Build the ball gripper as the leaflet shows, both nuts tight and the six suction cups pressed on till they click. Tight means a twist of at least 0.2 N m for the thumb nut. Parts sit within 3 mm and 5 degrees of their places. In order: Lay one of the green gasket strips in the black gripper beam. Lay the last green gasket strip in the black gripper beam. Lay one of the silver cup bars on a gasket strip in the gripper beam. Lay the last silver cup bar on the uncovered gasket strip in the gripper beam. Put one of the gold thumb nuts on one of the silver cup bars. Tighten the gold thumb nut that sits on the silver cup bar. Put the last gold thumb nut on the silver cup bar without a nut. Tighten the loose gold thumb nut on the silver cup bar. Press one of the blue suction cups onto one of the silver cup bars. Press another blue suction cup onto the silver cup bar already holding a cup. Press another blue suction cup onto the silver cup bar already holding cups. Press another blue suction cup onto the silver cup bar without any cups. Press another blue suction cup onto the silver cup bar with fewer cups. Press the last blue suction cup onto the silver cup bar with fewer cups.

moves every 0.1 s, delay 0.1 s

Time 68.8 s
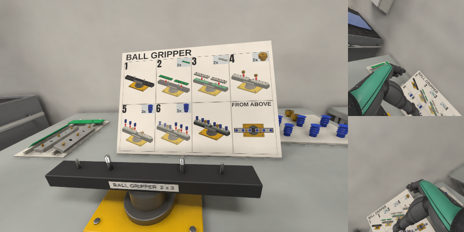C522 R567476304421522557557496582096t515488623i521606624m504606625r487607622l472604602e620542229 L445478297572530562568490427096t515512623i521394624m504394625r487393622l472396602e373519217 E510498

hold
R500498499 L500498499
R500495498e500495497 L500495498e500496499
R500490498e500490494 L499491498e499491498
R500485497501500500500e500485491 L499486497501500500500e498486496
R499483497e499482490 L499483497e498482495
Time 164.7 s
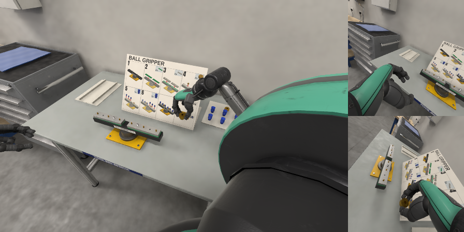C544 R507602356501600500424500565019t515529624i524563625m506563625r490542556l478542551e579594288 L386598320566565539551500414040t515481624i524425625m507426625r490460566l478461559e416591216 E458543

R443499497500493501500
R443499499500493501500
R444499501500493501500
R449499503501493501500
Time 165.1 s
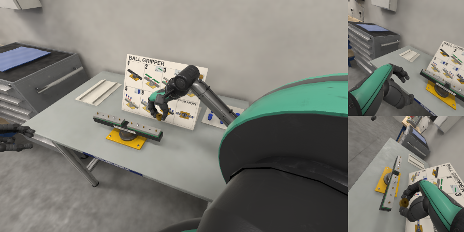C544 R484602354500600500418500557019t515529624i524563625m506563625r490542556l478542551e569593301 L386598320566565539551500414040t515481624i524425625m507426625r490460566l478461559e416591216 E458543

R455502504501494501500
R462505504500495501500
R470508504500496501500
R479510504500497501500
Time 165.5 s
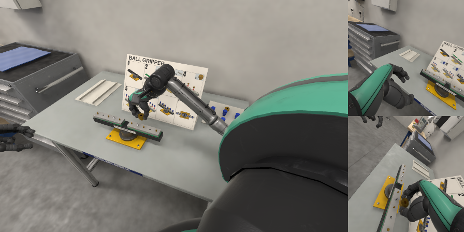C544 R467603356500600500414500551019t515529624i524563625m506563625r490542556l478542551e556593309 L386598320566565539551500414040t515481624i524425625m507426625r490460566l478461559e416591216 E458543

R488509502501498501500
hold
R499501500
hold
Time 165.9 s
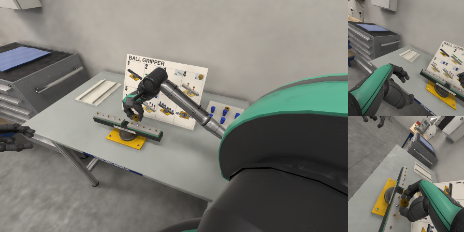C544 R463606356500600500413499549019t515529624i524563625m506563625r490542556l478542551e552593310 L386598320566565539551500414040t515481624i524425625m507426625r490460566l478461559e416591216 E458543

hold
R500500500
R500502499499500500500
R501504499
R501505499
R501505499
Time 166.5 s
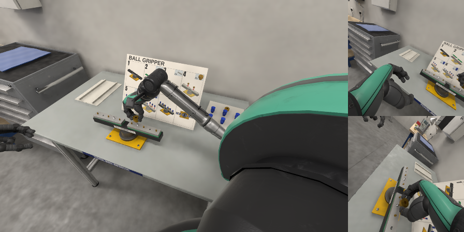C544 R463607356499600500413500549019t515529624i524563625m506563625r490542556l478542551e552594310 L386598320566564539551500414040t515481624i524425625m507426625r490460566l478461559e416591216 E458543

R500505499499499500500
R500505499
R500505500
R501505499
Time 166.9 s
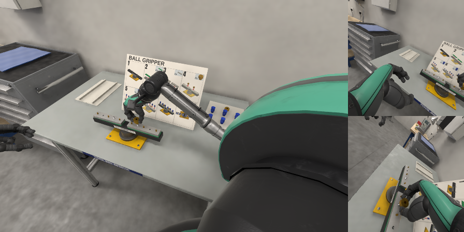C544 R463609356499600499412500548019t515529624i524563625m506563625r490542556l478542551e552594309 L386598320566564539551500414040t515481624i524425625m507426625r490460566l478461559e416591216 E458543

R501505499
R500505500
R500505500t502511497m500495499r500501500
R500504500
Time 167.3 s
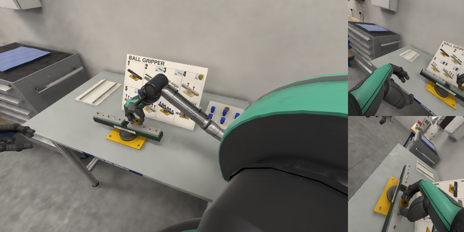C544 R463612356499600499412500548019t515529624i524563625m506563625r490542556l478542551e553595308 L386598320566564539551500414040t515481624i524425625m507426625r490460566l478461559e416591216 E458543

hold
hold
R500502500500519500500e492509490
R500502499500537499500
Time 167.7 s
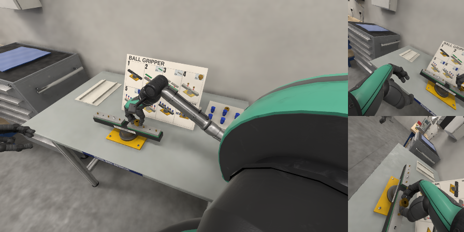C544 R463612356499600499412500548019t515529624i524563625m507563626r490543556l478542551e553595308 L386598320566564539551500414040t515481624i524425625m507426625r490460566l478461559e416591216 E458543

R500501499500547499500
R500501499500548498500
R500501499500549498500
R500501499500549498500
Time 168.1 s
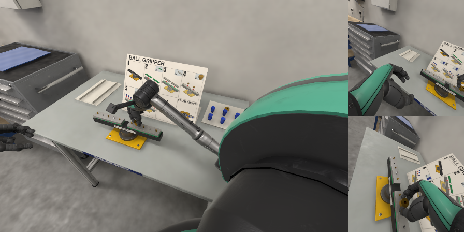C544 R463612356498600499444500583019t515529624i524563625m507563626r490543556l478542551e545600302 L386597320566564539551500414040t515481624i524425625m507426625r490460566l478461559e416591216 E458543

R500501498500549498500
R499500498500545498500
R499500498500530499500
R500500498500513499500
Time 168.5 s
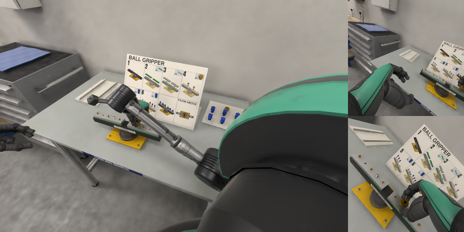C544 R463612356498600499507501600019t515529624i524563626m507563626r490543556l478542551e529601298 L386597320566565539551500414040t515481624i524425625m507426625r490460566l478461559e416591216 E458543

hold
hold
hold
R500499499500500500500
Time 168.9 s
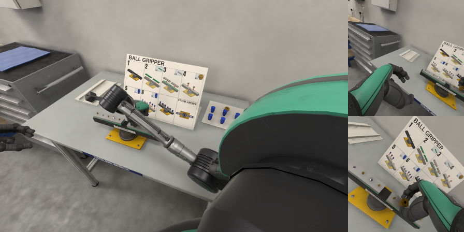C544 R463612356499600499526501597019t515529624i524563626m507564626r490543556l478542551e526600297 L386598320566565539551500414040t515481624i524425625m507426625r490460566l478461559e416591216 E458543

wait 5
Rt502510498m499494497
hold
Rt502507498i499495498m500496498
R500500499t500502500i500499500m500499500
